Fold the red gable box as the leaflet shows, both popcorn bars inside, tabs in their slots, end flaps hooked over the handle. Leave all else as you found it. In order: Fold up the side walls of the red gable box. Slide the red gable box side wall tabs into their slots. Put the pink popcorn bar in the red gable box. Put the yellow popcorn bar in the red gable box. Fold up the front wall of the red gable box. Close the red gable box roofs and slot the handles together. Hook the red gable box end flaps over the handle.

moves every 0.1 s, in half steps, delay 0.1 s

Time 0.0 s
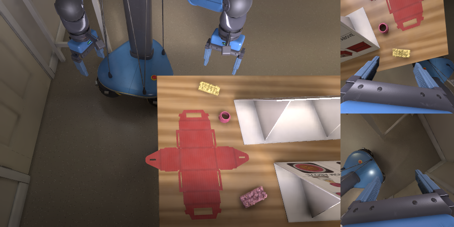C564 R434665379503599490458493410094e409617461 L552649370505599485410511542094e517619447

hold
R496498500500488502500 L492502498502514498500
R488496500498470504500 L480504493502534496500
R476494497496446508500 L466506489504560492500
R466492497494424510500 L452508485506582490500
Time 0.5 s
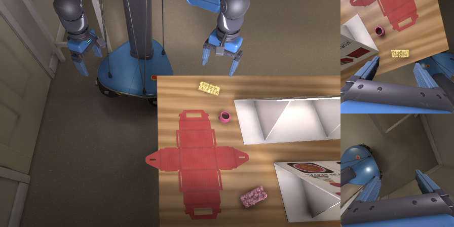C564 R432665379503599490473491404094e408617461 L549650369505599485419512557094e516619446

R464490497494414512500 L444510482508592488500
R464490495494410514500 L444510482506596488500
R462490495494410516500 L444510482506596490500
R462490497496410516500 L446512482508596490500
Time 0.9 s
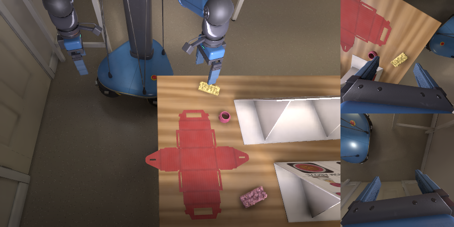C564 R425663378502599487529487405094e406618463 L539652366504599487468513594094e513619445

R464490497496410516500 L447510480506596490500
R464490495495410518500 L445510480506596492500
R462490495495410518500 L445510480506596492500
R464490495495410518500 L446510482506596492500
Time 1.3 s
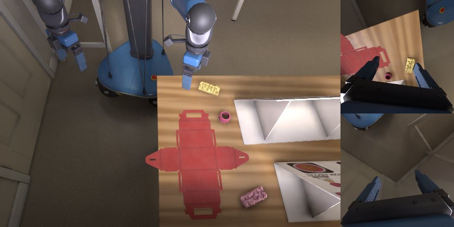C564 R416661377499599483588493454094e404618464 L525655361503599490548507587094e510618443

R464492497495412520500 L446510482506598494500
R464490497497412522500 L446510482506598494500
R464490497497412522500 L447508480504596494500
R464490495497412522500 L445510480504596496500
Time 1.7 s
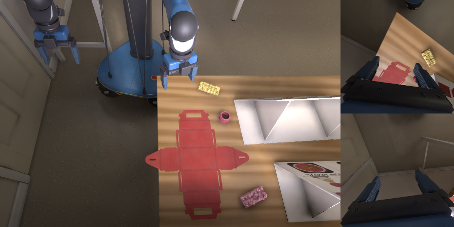C564 R408659376498598479598506519094e402619466 L513657357502600493595500532094e507617439

R462490495497412524500 L444510482506596496500
R462490495499410524500 L446510482504596496500
R462490497499412524500 L446510482504596496500
R464488497499412524500 L447510480504596496500
